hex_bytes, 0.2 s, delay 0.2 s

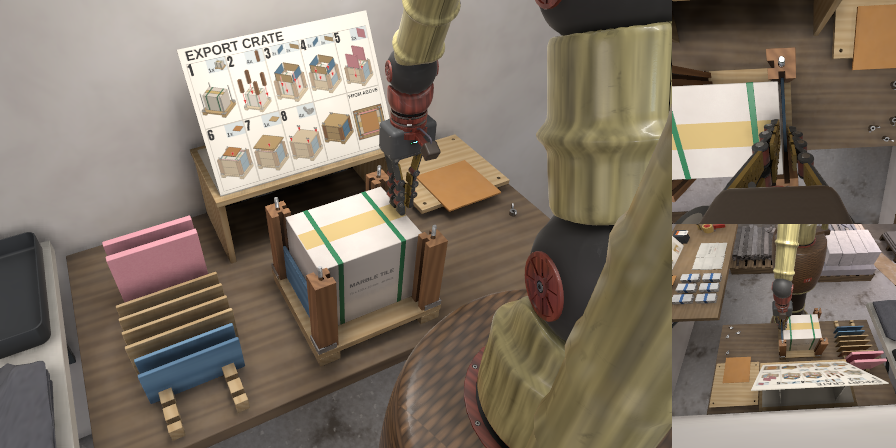R 115 683 827, 1 100 0, 90 -1 43, 13. Base. Camera 917, -2 67 74, 100 3 0

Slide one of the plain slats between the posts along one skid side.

8048027AE800800800E7B800800800
